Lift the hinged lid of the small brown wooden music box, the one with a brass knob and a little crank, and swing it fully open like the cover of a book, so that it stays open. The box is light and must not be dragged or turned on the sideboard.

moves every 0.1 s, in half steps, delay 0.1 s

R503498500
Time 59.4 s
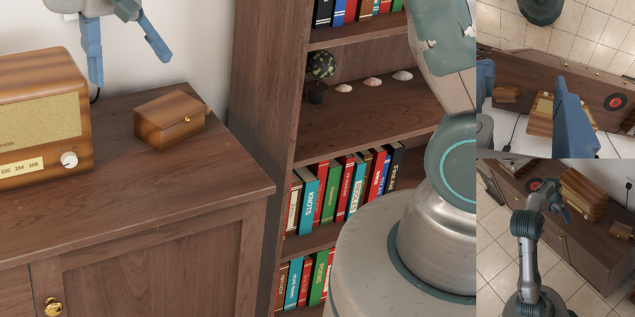C536 R455638481500600500410500455090e529529442

R506504505502496504500
R513512516505488509500
R520524532513476516500
R527534549517468520500
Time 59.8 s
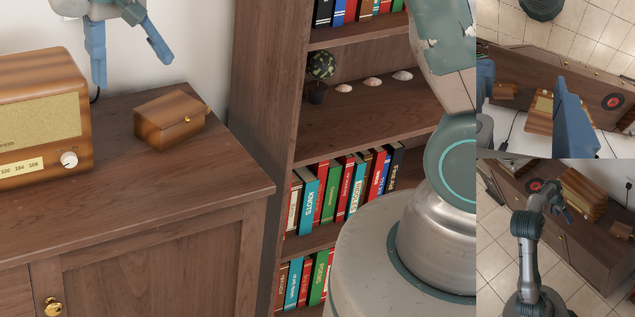C536 R457640484496600502413498450090e530528442

R531542557522462521500
R531546560524460518500
R531548560528460513500
R532548561529460509500
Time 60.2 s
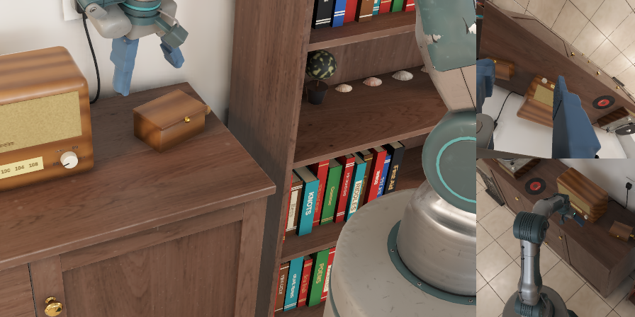C536 R462650496480597514431497428090e535527445

R534548562527458505500
R534550562527458502500
R536550564528460500500
R536552564528460497500
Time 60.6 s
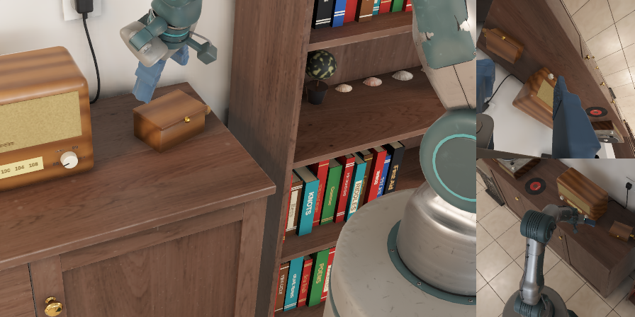C536 R469661509471592525456511411090e535529451

R536552566528460495500
R536554569530458492500
R538556573529456490500
R541558576529456487500
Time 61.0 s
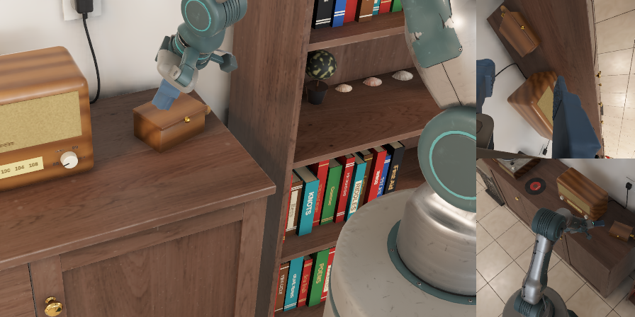C536 R476674524466587535490533406090e532538465

R541558579530458486500
R540558577530458483500
R539558575529456480500
R539560575531456479500
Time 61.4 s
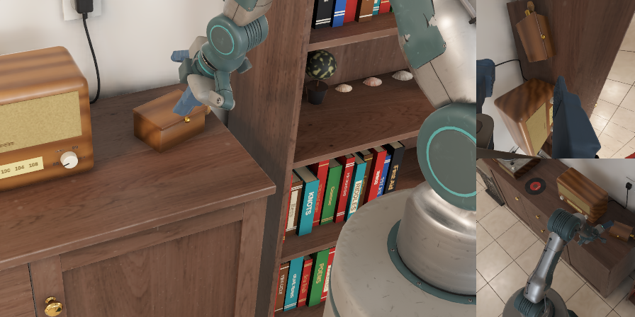C536 R484687540464584541524551417090e532548479

R539560575531458479500
R538558573529460478500
R534550562525464479500
R526538547520472483500
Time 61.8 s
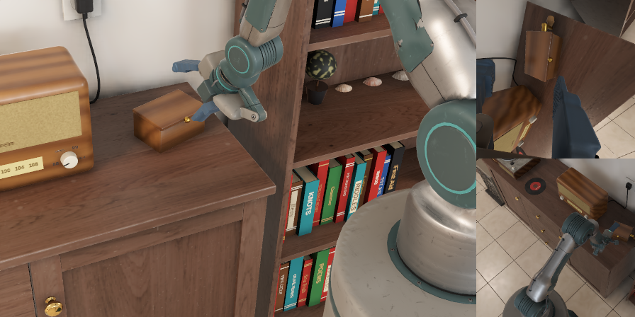C536 R491700556464581546554559440090e534561492

R515522528513484490500
R507506511
R503498500
R501496498500500500500
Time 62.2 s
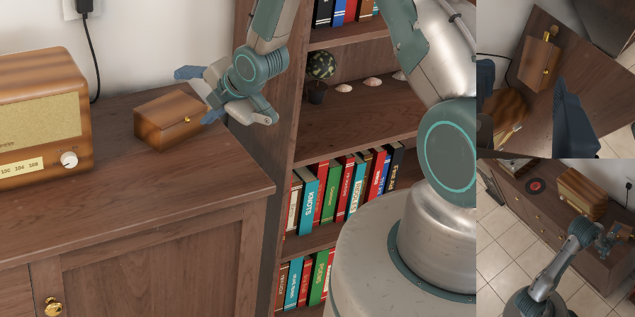C536 R493703559464580548561560447090e535564495

R501498498
hold
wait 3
R501494496
hold
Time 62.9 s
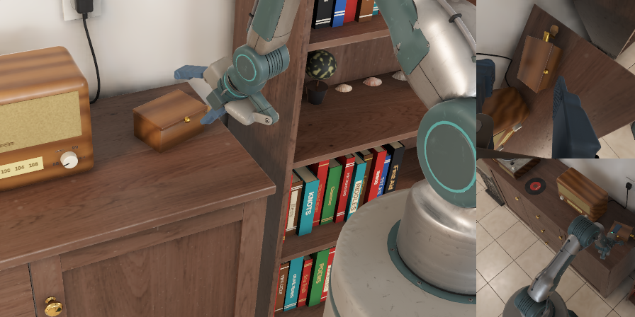C536 R493703559464580548561559447090e535564495

hold
hold
R491518508
R480540517
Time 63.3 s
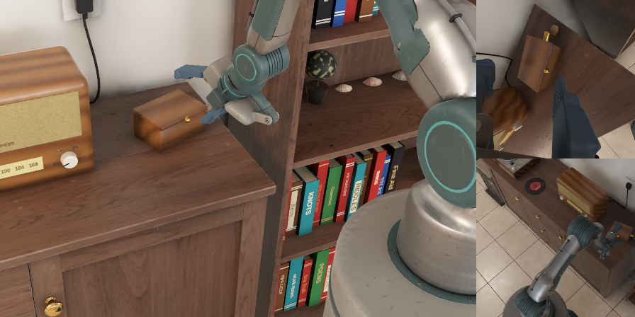C536 R493703560463580548561560448090e534565495

R472554524
R473552527501500498500
R475538526
R479520525
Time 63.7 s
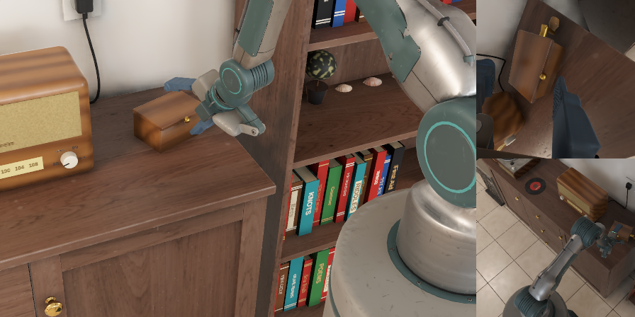C536 R487714565464580548561559447090e531575498

R485506518
R488498514
R492490506
R497480503
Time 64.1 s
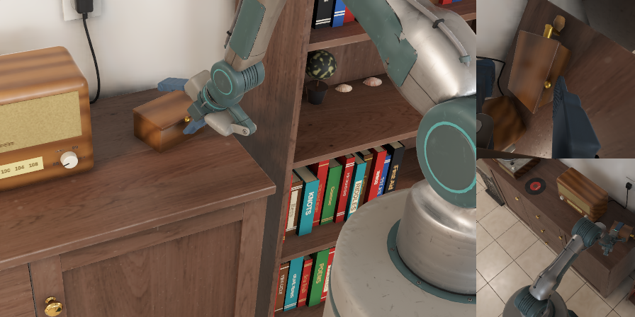C536 R484715569464580548561559447090e529580500

R500470500502500501500
R501464498503500503500
R497456500505500504500
R495450503506498502500
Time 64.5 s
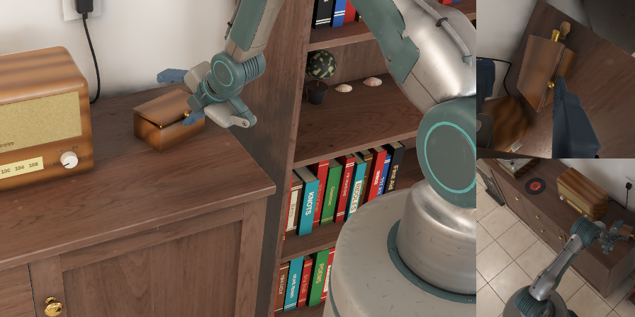C536 R484710569463579549561560448090e530576498

R488444511507498504500
R484444516506500505500
R475448524508500506500
R470452530509498505500
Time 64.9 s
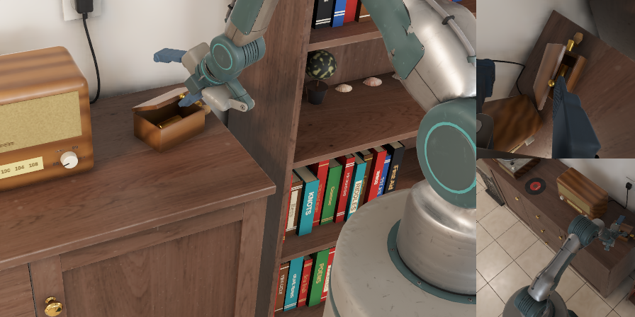C536 R480698573460575553559565452090e531569495

R466460531509498505500
R466466534509498505500
R466476534507500504500
R466480534507500504500
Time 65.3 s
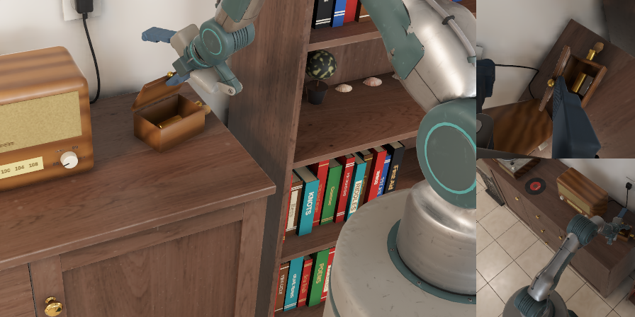C536 R473691581458570557557569457090e529570495

R466486531507498504500
R470490527506498505500
R475494524506500505500
R479496519
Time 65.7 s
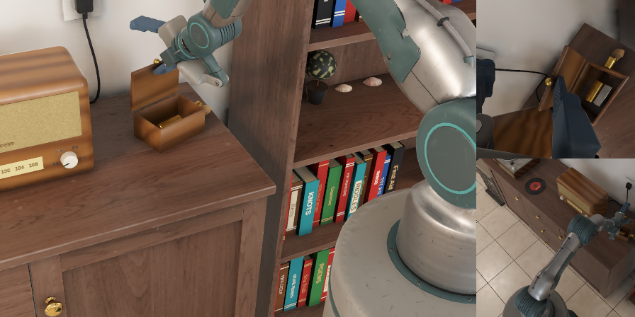C536 R467689586456567559556572460090e528573496

R483500514
R488498511
R495498506502500501500
hold
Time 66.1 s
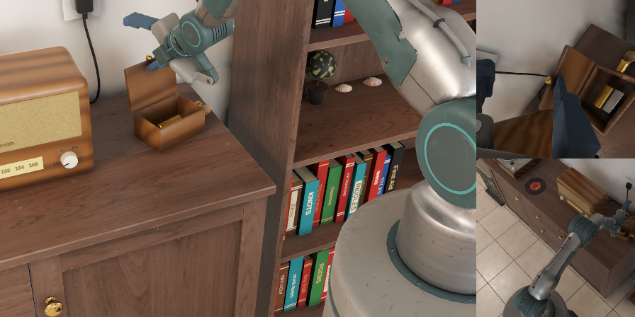C536 R463690590455566560555573461090e526577497

hold
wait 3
R503496500
hold
hold
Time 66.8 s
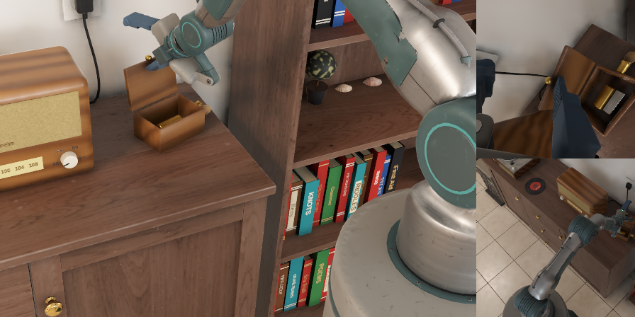C536 R463690590455566560555574461090e526577497

hold
R510492485
R522484471498498499500
R538470454495500496500
R547458443493500496500
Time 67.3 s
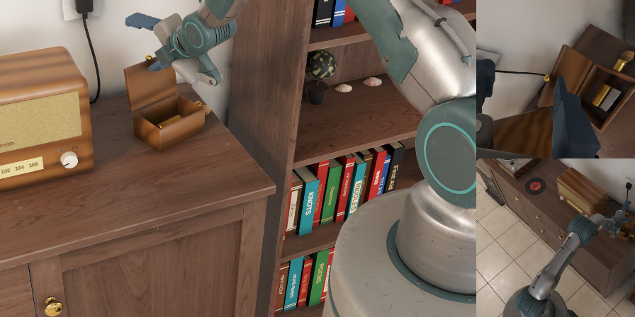C536 R466688586455566560556573461090e528570495

R552448434491502495500
R555448434490502494500
R546454445491500495500
R533466460493500496500
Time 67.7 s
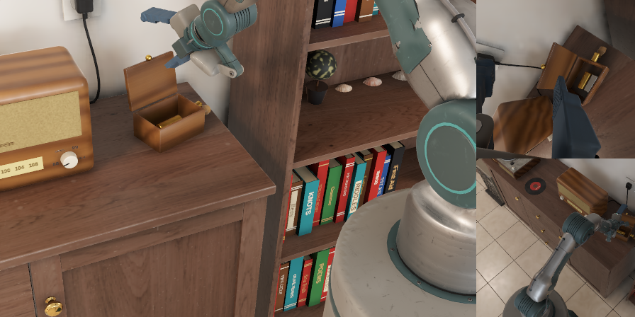C536 R477678573458571556558569456090e534555487

R518480479
hold
hold
hold
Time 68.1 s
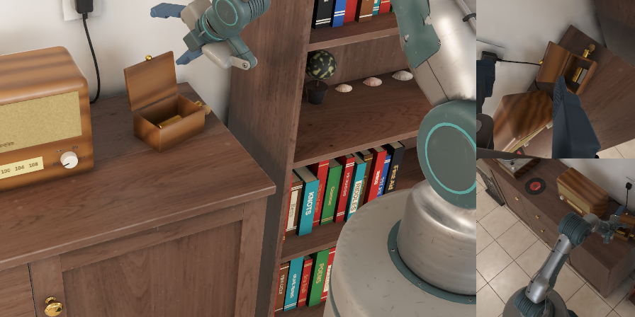C536 R480675570459573554558567454090e536552485

hold
hold
hold
hold
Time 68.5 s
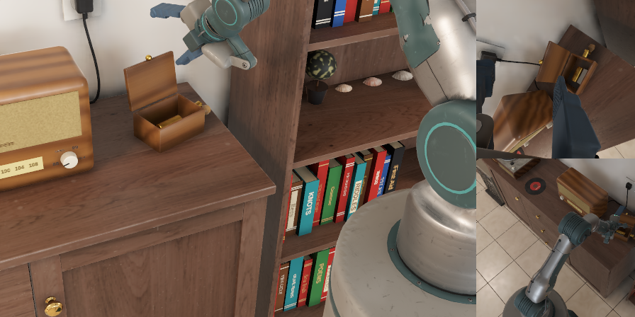C536 R480675570459573554558567454090e536552485

hold
hold
hold
hold
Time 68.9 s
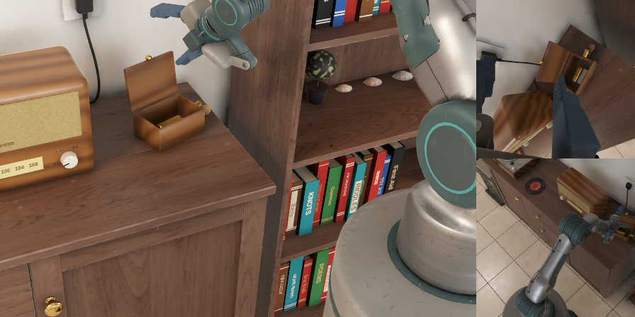C536 R480675570459573554558567454090e536552485

done
